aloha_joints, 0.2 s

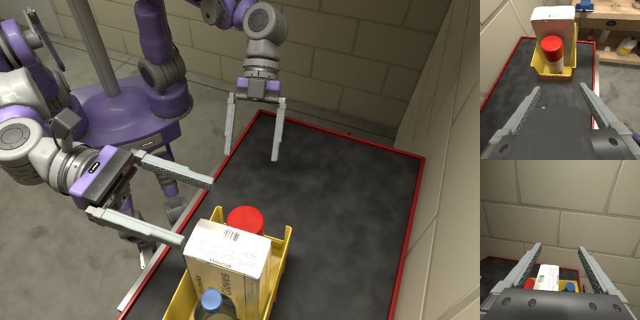R joints -12 31 70 90 39 84, 708 125 337, 63 78 -9, 78 -63 0, 75. L joints 26 0 84 45 61 -70, 518 272 188, 61 -36 -71, -50 -86 0, 80. Torso joints 283. Camera 957 115 699, -63 19 -75, 32 95 -3
[0.447, 0.008, 1.465, 0.792, 1.070, -1.216, 1.00, -0.206, 0.538, 1.220, 1.572, 0.682, 1.458, 0.94, 0.283]

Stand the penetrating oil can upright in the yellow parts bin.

done
